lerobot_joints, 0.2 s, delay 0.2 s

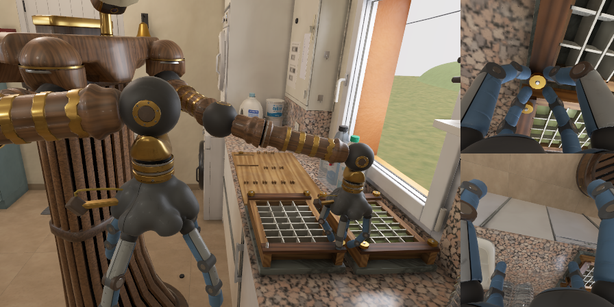R joints 74 96 -81 106 98 -97 -57, 615 -469 323, 0 0 -100, 0 100 0, 195, tips 0 -110 179, 109 0 179, 0 109 179, -109 0 179. L joints -37 86 99 56 -92 -80 -22, 866 102 115, 0 0 -100, -100 4 0, 36, tips 0 28 179, 28 0 179, 0 -27 179, -27 0 179. Torso joints 428. Base. Camera 895 -788 697, -41 84 -35, 89 45 4
{"right_j1.pos": 73.8, "right_j2.pos": 95.7, "right_j3.pos": -81.4, "right_j4.pos": 106.2, "right_j5.pos": 97.8, "right_j6.pos": -96.5, "right_j7.pos": -56.7, "right_grip.pos": 100, "right_thumb_x.pos": 0.0, "right_thumb_y.pos": -109.6, "right_thumb_z.pos": 178.9, "right_index_x.pos": 109.4, "right_index_y.pos": 0.0, "right_index_z.pos": 179.0, "right_middle_x.pos": 0.0, "right_middle_y.pos": 109.4, "right_middle_z.pos": 179.0, "right_ring_x.pos": -109.4, "right_ring_y.pos": 0.0, "right_ring_z.pos": 179.0, "left_j1.pos": -36.5, "left_j2.pos": 86.3, "left_j3.pos": 99.1, "left_j4.pos": 55.8, "left_j5.pos": -92.0, "left_j6.pos": -80.3, "left_j7.pos": -21.8, "left_grip.pos": 18, "left_thumb_x.pos": 0.0, "left_thumb_y.pos": 27.8, "left_thumb_z.pos": 179.1, "left_index_x.pos": 28.0, "left_index_y.pos": -0.2, "left_index_z.pos": 178.8, "left_middle_x.pos": 0.0, "left_middle_y.pos": -27.3, "left_middle_z.pos": 178.7, "left_ring_x.pos": -27.4, "left_ring_y.pos": -0.2, "left_ring_z.pos": 178.6, "t1.pos": 428.0, "forward.pos": 0.0, "left.pos": 0.0, "turn_left.pos": 0.0}

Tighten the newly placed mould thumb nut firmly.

{"right_j1.pos": 73.8, "right_j2.pos": 95.8, "right_j3.pos": -81.3, "right_j4.pos": 106.2, "right_j5.pos": 97.9, "right_j6.pos": -96.6, "right_j7.pos": -56.7, "right_grip.pos": 100, "right_thumb_x.pos": 0.0, "right_thumb_y.pos": -109.6, "right_thumb_z.pos": 178.9, "right_index_x.pos": 109.4, "right_index_y.pos": 0.0, "right_index_z.pos": 179.0, "right_middle_x.pos": 0.0, "right_middle_y.pos": 109.4, "right_middle_z.pos": 179.0, "right_ring_x.pos": -109.4, "right_ring_y.pos": 0.0, "right_ring_z.pos": 179.0, "left_j1.pos": -36.9, "left_j2.pos": 86.6, "left_j3.pos": 99.6, "left_j4.pos": 56.6, "left_j5.pos": -92.4, "left_j6.pos": -79.7, "left_j7.pos": 22.4, "left_grip.pos": 18, "left_thumb_x.pos": 0.0, "left_thumb_y.pos": 28.3, "left_thumb_z.pos": 178.6, "left_index_x.pos": 28.6, "left_index_y.pos": -0.5, "left_index_z.pos": 178.6, "left_middle_x.pos": 0.0, "left_middle_y.pos": -27.2, "left_middle_z.pos": 178.7, "left_ring_x.pos": -28.0, "left_ring_y.pos": -0.2, "left_ring_z.pos": 178.2, "t1.pos": 427.0, "forward.pos": 0.0, "left.pos": 0.0, "turn_left.pos": 0.0}
